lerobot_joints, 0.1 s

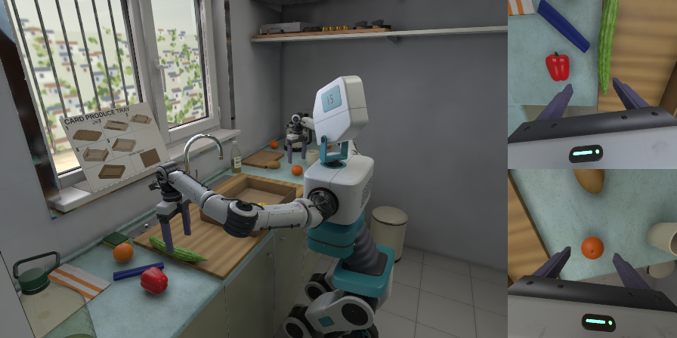R joints 109 70 -91 71 -89 108 -156, 456 -535 109, 0 0 -100, -38 -93 0, 104. L joints 127 66 -113 76 102 -105 20, 456 489 137, -1 0 -100, 18 -98 0, 99. Torso joints 213. Base. Camera -258 1123 761, 49 -79 -37, -86 -52 -3
{"right_j1.pos": 108.9, "right_j2.pos": 69.7, "right_j3.pos": -91.5, "right_j4.pos": 71.5, "right_j5.pos": -88.7, "right_j6.pos": 107.5, "right_j7.pos": -155.9, "right_grip.pos": 81, "left_j1.pos": 127.1, "left_j2.pos": 65.6, "left_j3.pos": -113.3, "left_j4.pos": 76.3, "left_j5.pos": 101.8, "left_j6.pos": -104.9, "left_j7.pos": 19.6, "left_grip.pos": 77, "t1.pos": 213.0, "forward.pos": 0.0, "left.pos": 0.0, "turn_left.pos": 0.0}

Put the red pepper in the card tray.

{"right_j1.pos": 108.9, "right_j2.pos": 69.7, "right_j3.pos": -91.5, "right_j4.pos": 71.3, "right_j5.pos": -88.7, "right_j6.pos": 107.6, "right_j7.pos": -156.0, "right_grip.pos": 81, "left_j1.pos": 124.5, "left_j2.pos": 63.7, "left_j3.pos": -114.2, "left_j4.pos": 62.6, "left_j5.pos": 99.1, "left_j6.pos": -103.3, "left_j7.pos": 1.6, "left_grip.pos": 77, "t1.pos": 212.1, "forward.pos": 0.0, "left.pos": 0.0, "turn_left.pos": 0.0}
